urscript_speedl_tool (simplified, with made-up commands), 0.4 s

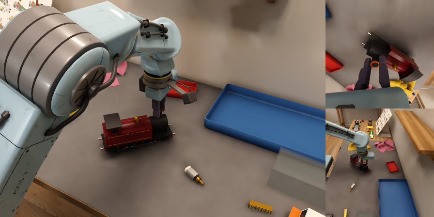R -4 461 576, 0 100 0, -43 0 -90, 19. Base. Camera 563, 1 62 79, 100 -2 0

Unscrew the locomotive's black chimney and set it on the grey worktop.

speedl(in_tool([0.010, -0.003, -0.005, -0.01, 0.00, -1.05]), a=5)
rq_move(255)
set_base([0.000, 0.000, 0.000])
